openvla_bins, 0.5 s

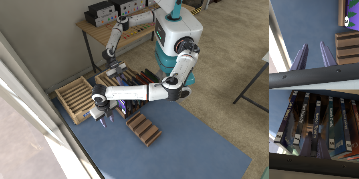R -50 3 1010, 44 87 22, 77 -50 41, 14. L -145 182 848, 1 64 77, 75 -51 42, 38. Base. Camera 1693, -1 -64 -77

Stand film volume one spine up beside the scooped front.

98 54 93 128 128 128 20 128 128 128 128 128 128 76 128 128 128
